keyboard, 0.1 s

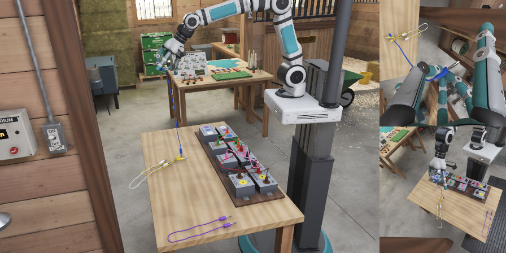R -149 310 1346, -60 80 -7, -73 -50 48, 10, tips 0 -14 145, 100 -32 140, 8 10 145, -8 10 145, -100 -32 140. Base. Camera 891, -2 42 91, 100 5 0

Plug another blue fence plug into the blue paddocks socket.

> z9 thumb 0 1 -1 ring -1 0 0
